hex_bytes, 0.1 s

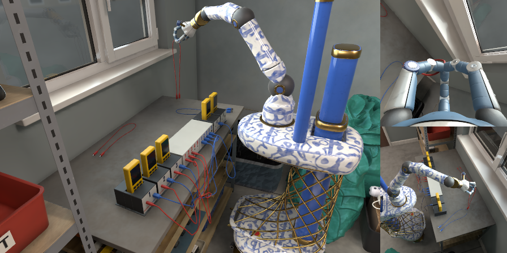R -95 278 1627, -73 58 37, 14 -40 90, 0, tips 0 -6 134, 4 3 134, -6 6 133. Base. Camera 1501, -2 47 88, 100 4 0

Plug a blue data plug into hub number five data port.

800800800800800800FFF800800800800800800800800800800800800
